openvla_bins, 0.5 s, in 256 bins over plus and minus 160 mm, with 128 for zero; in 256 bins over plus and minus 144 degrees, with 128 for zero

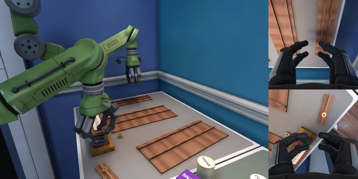R -114 147 524, 2 93 36, -58 30 -76, 25, tips 18 -21 131, 18 21 130, -18 21 130, -18 -21 131. L -5 -43 923, 5 95 31, -36 -28 89, 28, tips 18 22 146, 18 -22 146, -18 -22 146, -18 22 146. Base. Camera 386, -5 -95 -31

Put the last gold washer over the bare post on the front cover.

136 172 107 129 136 132 51 128 128 128 128 128 128 128 128 128 128 128 128 128 128 128 128 128 128 57 128 128 128 128 128 128 128 128 128 128 128 128 128 128 128
